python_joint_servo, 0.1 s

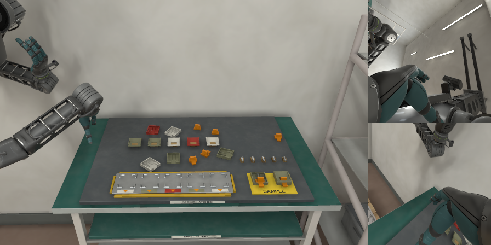R joints 29 14 -50 99 66 -90 -60, 367 45 211, -1 0 -100, -48 88 0, 96, tips 15 -12 123, 24 105 124, 6 106 125, -10 41 66. L joints -54 13 -7 138 155 -81 13, 146 146 518, -40 -20 90, -79 57 -22, 96, tips 15 12 123, 21 -106 124, 4 -106 125, -13 -107 122. Torso joints 567. Base. Camera 839 -871 873, -10 84 -54, 99 12 0
right.servo_j([0.512, 0.246, -0.868, 1.729, 1.146, -1.563, -1.047])
right.gripper.move(0.096)
right.move_thumb(0.015, -0.012, 0.123)
right.move_index(0.024, 0.105, 0.124)
right.move_middle(0.006, 0.106, 0.125)
right.move_ring(-0.010, 0.041, 0.066)
left.servo_j([-0.951, 0.219, -0.116, 2.409, 2.697, -1.408, 0.220])
left.gripper.move(0.096)
left.move_thumb(0.015, 0.012, 0.123)
left.move_index(0.021, -0.106, 0.124)
left.move_middle(0.004, -0.106, 0.125)
left.move_ring(-0.013, -0.107, 0.122)
torso.move(0.567)
base.move(0.000, 0.000, 0.000)

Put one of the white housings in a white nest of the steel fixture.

right.servo_j([0.514, 0.246, -0.867, 1.728, 1.148, -1.564, -1.049])
right.move_index(0.023, 0.106, 0.124)
left.servo_j([-0.945, 0.218, -0.119, 2.407, 2.696, -1.406, 0.220])
base.move(0.044, 0.006, 0.094)
